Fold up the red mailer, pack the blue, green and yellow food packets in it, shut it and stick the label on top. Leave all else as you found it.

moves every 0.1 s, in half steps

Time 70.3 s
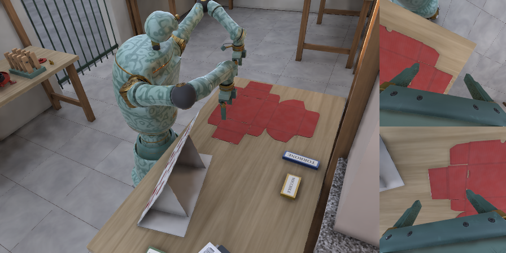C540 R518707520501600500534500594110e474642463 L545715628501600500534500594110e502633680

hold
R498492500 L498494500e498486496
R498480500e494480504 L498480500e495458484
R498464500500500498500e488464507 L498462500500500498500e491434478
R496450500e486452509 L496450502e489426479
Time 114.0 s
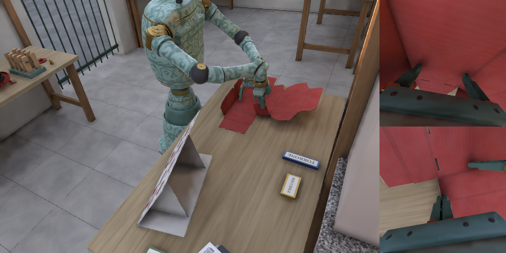C540 R567726547513599492549500587002e489663535 L555741579476586455587499451100e556688675

hold
hold
R479498513500500498500
R455496527498500496500
R444498533
R446506531504498502500
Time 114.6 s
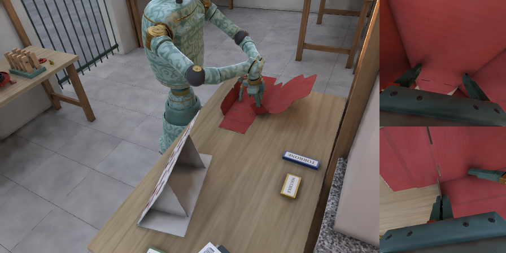C540 R560725550518598489550501587003e484663530 L555741579476586455587499451100e556688675

R450514529
R454520529502498504500
R457528526502498504500
R463534524502498504500
R475528515502498504500
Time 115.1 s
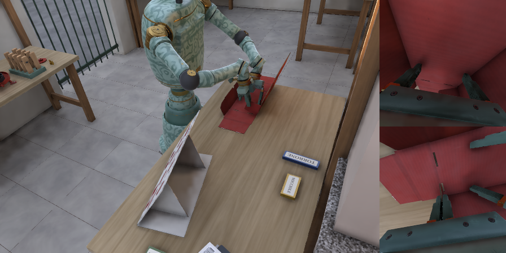C540 R550729556520597488550500587003e477665527 L555741579476586455587499451100e556688675

R488518509
hold
hold
R498524502504498506504
R500536502504498508500
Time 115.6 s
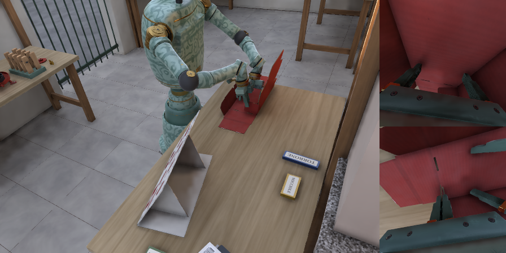C540 R549730557520597489549500587003e476666527 L555741579476586455587499451100e556688675

R500548498 L500520500
R506552496
R508558496
R508560496
R506546496
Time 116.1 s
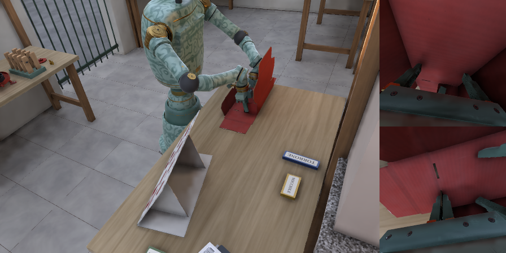C540 R548739558518598490549500587003e477670529 L555741580476586455588499452100e556688675

R502532496
hold
hold
R502526496500498504505
R500530496
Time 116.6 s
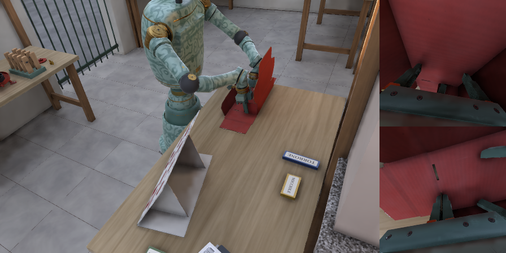C540 R548741558517598490549500587003e477671529 L555741580476586455588499452100e556688675

hold
R500524496500500502500
Re502502504
hold
hold
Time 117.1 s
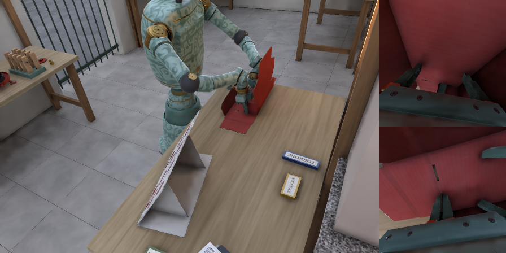C540 R548741558517598490549500587003e477671529 L555741580476586455588499452100e556687675

hold
R502524498500500502490
hold
hold
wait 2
L502492504508500498500
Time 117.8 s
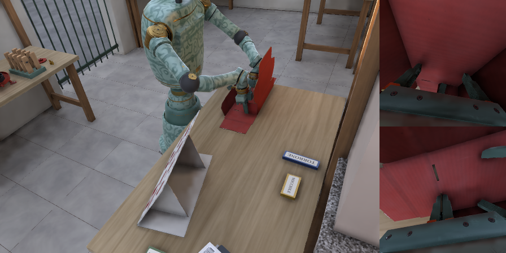C540 R548741558517598490549500587002e477671529 L555741580476586455588499452100e556687675

L505462512516500493496
L511426519521500487500
L516412531527500482493
L524416543525500481500
L531432556521500485494
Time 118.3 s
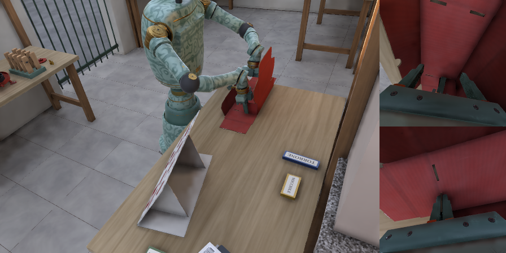C540 R548741558517598490549500587002e477671529 L557723587488595472588497452088e564675674

L542456576515500489500
L555476591510500493493
L562490601
L566496605500500500492
L572508602492500502500
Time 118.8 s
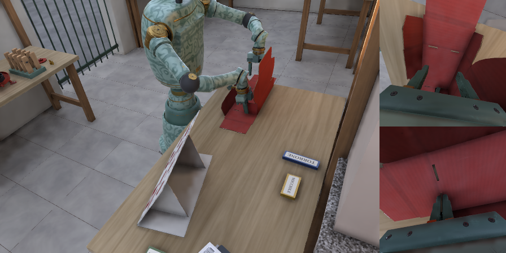C540 R548741558517598490549500587002e477671529 L571716610494597478588494452067e571668695

L575520594484500507494
L572532570477502511500
L568542542473502512500
L569554512472502510500
L566562490476502507500
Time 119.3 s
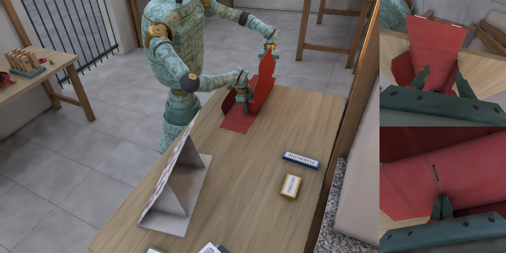C540 R548741558517598490549500587002e477671529 L589725626486590458588492452061e566674714

L534562470482502503500
L496552460488500499500
L467534474496500494500
L450516493501498490500
L432508502509496483500
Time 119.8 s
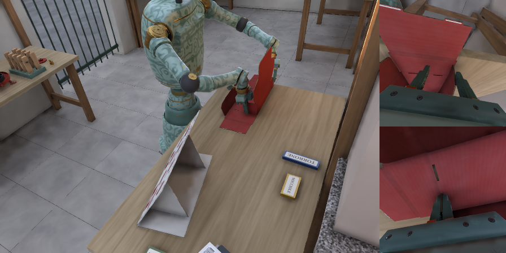C540 R548741558517598490549500587002e477671529 L588735621487586451587486453062e562681712

L420506496515496479500
L420504472521496475500
L431504450525494475500
L448500429525492473500
L469498418525492475500
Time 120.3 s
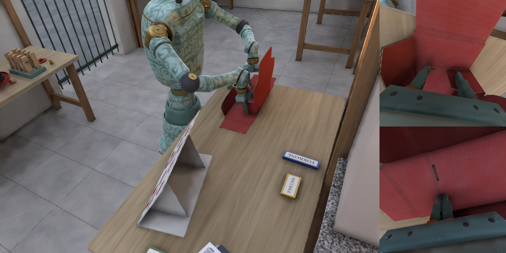C540 R548741558517598490549500587002e477671529 L568736613511594467585474454061e562684703

L499500416521492479500
L524500425517494485500
L527500450509496489500
L519502479504500498493
L503500520503502512500
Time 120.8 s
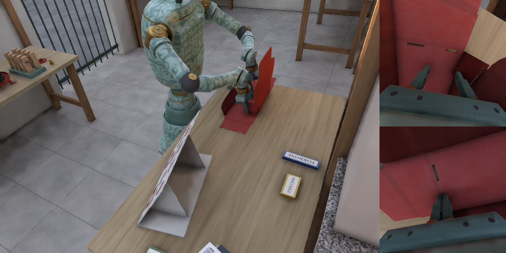C540 R548741558517598490549500587002e477671529 L571736598524595480584470455057e561683681

L493498554501502526493
L500498580504502530500
L513500589506502528500
L511502592513500521500
L505502588521500515500
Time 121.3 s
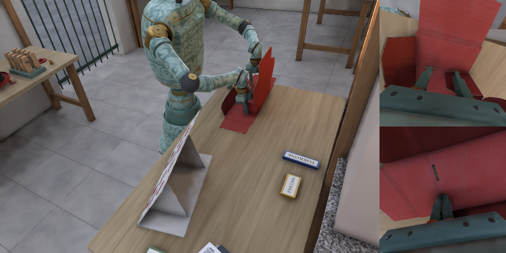C540 R548741558517598490549500587002e477671529 L571735617503599485588490453050e565680698

L501502556516500507500
hold
hold
hold
hold
hold
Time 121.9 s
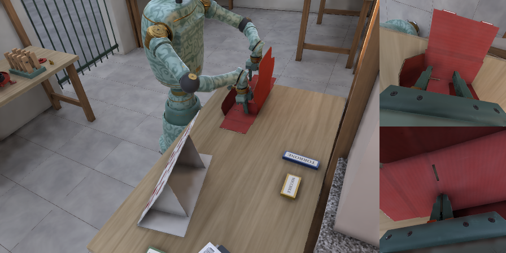C540 R548741558517598490549500587002e477671529 L571735625500600492588496452050e566678701

L506504498
hold
hold
hold
L510498537508500498500
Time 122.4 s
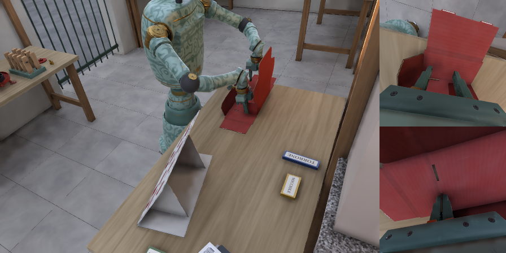C540 R548741558517598490549500587002e477671529 L572736625500600492588496452050e566678701

L512496575512500493500
L475496588508500494500
L428498580
L400500568500500496500
L393502550498500494500
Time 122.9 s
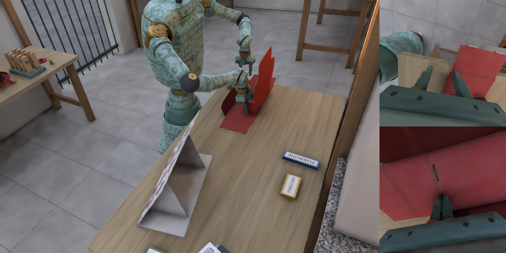C540 R548741558517598490549500587002e477671529 L557735646507600496587492452050e564675718

L416504505496498492500
L452506461496498492503
L493506444489500489500
L527506446483502487505
L547504441480504493500
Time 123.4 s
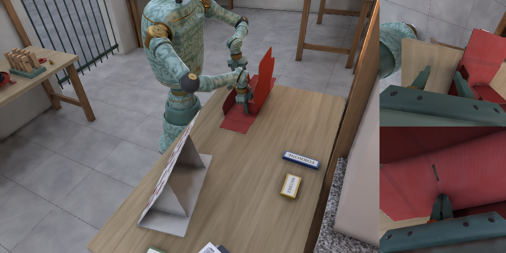C540 R548741558517598490549500587002e477671529 L551736637516598486586479454058e562681714

L554500431480504499500
L538496426482504493500
L514496425485502485492
L490498428493500488500
L476502435504498500492
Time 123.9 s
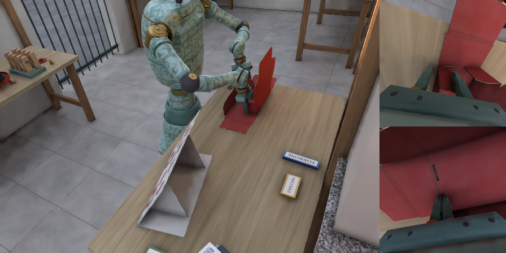C540 R549741558517598490549500587002e477671529 L556735618522594475583468455041e561684704

L475504445515498509500
L476506457523498515492
L482502471527498523500
L491498480526498527492e503486440
L497496488517500521500
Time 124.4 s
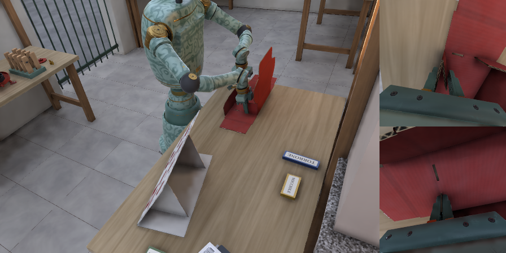C540 R549741558517598490549500587002e477671529 L551735610506600495588493452026e562683684

L500500498506500508516
L509502510487500487500
L517504523470502472517
L528502540466502470500
R500524498 L539498554475502477494
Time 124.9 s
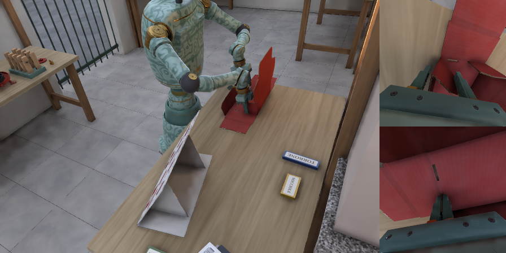C540 R549741558517598490549500587002e477671529 L555735616521595478584471455058e561686695

L554494569496500496500
L569494580513500513492
L579498584515502523500
L585504585512504527492
L591506581508504528500
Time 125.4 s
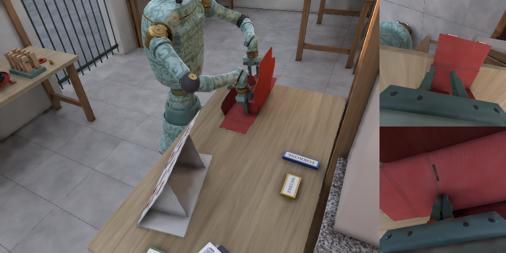C540 R549741558517598490549500587002e477671529 L574734638507599485586486451037e563677716

L594508575506504528492
L596516567505504520500
L591520557503502512492
L558516533502502506500
L523506511
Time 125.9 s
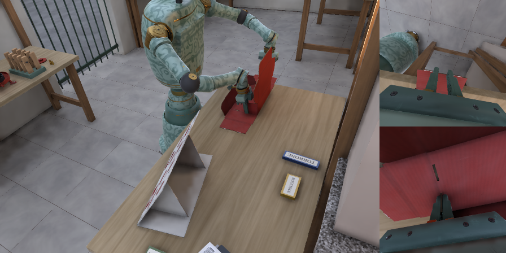C540 R549741558517598490549500587002e477671529 L594738652493599487586500449021e564672722

hold
hold
hold
hold
L504526494490496507500
L506548492481494513500
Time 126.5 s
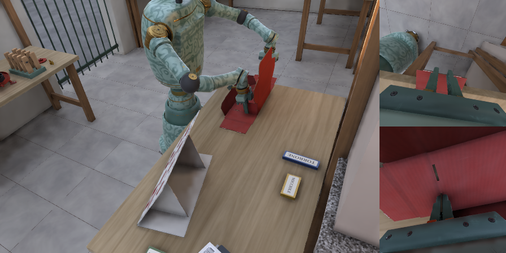C540 R549741558517598490549500587002e477671529 L594739652492598485587500450021e563673722

L501550490479496513500
L497538486479498511500
L493528480482500509500
L491520478486500507500
L493512484
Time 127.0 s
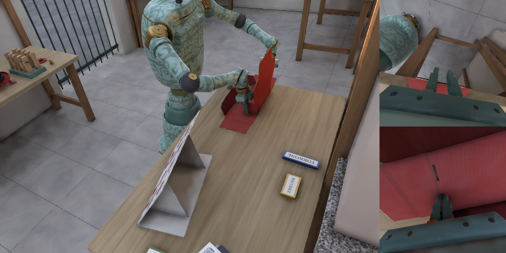C540 R549741558517598490549500587002e477671529 L593749648482593468587500451021e560679721

hold
hold
hold
L502480498498500502500
L502460498496500502500
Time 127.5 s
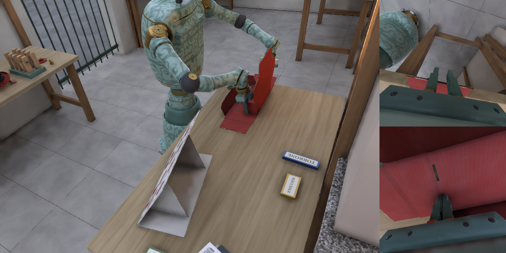C540 R549741558517598490549500587002e477671529 L592746647482592466587500452021e560679721

L500452494494500504500
L497454490490500507497
L491462480482500509500
L484468471477500513500
L478466461473500518500
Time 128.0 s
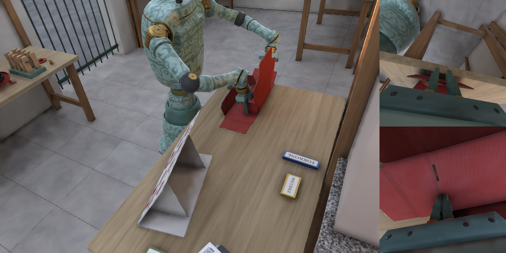C540 R549741558517598490549500587002e477671529 L589735643475585453588500452018e560676725

L477466455473500516500
L477490455483500511500
L480516457
L480502457500500498500
L482474463504500494500
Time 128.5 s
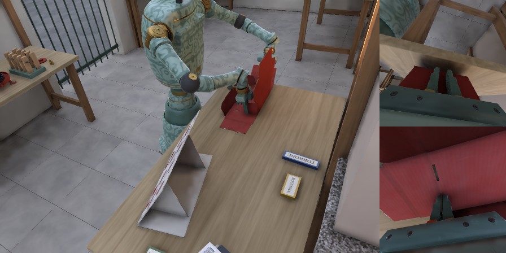C540 R549741558517598490549500587002e477671529 L584732633471579445588499452018e560679722

L489472477
L497490490502500498500
hold
L502500498
L496498498500500498540
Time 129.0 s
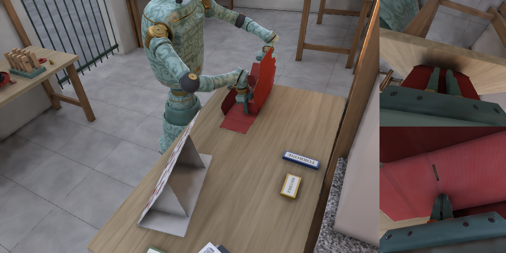C540 R549741558517598490549500587002e477671529 L582729631473580446588498452018e561678722

L460488502499500488540
L424478508499500478540
L408478507496500472540
L414488499494498470540
L426494474492498464518
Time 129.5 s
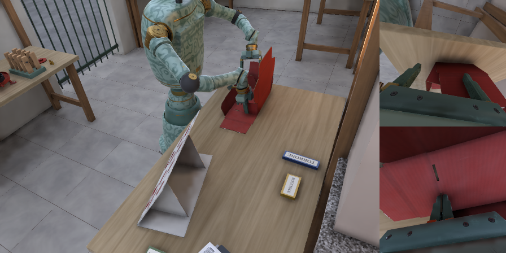C540 R549741558517598490549500587002e477671529 L563725632493583444585476454109e556676733

L443496451492498460493
L472492431492496458500
L496490424496496460485
L507488415502498464500
L509492413511498473500
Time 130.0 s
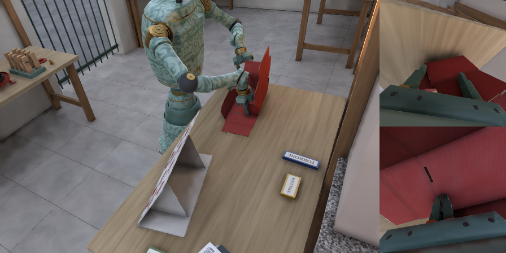C540 R549740554518598493551497586005e475670528 L560722620524576440577447464076e552687725

R502504496500500500500 L500502498500500502500
R500506504 L497508510500504504500
R502504502 L506508500508504494497
hold
hold
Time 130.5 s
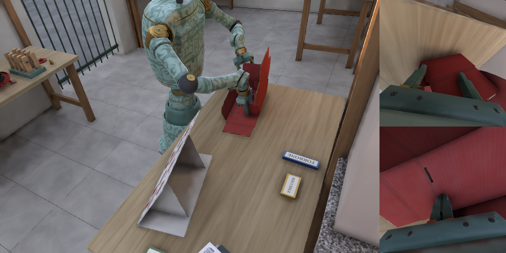C540 R549740554518598494551496586002e475670527 L560722619523576440577448464077e552688724

hold
R500506500498492500500
R500512498496484500500
R500516498494480500500
R500518500494480500500
